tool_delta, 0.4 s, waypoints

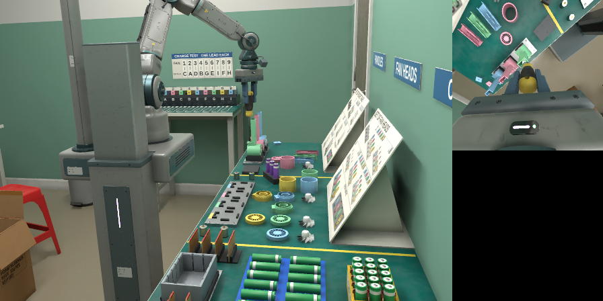R 85 228 1705, 0 100 -1, -76 -1 -65, 31. Base. Camera 1285, -1 24 97, 100 4 0

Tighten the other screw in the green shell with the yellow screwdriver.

R498504504499499611469 B500500500
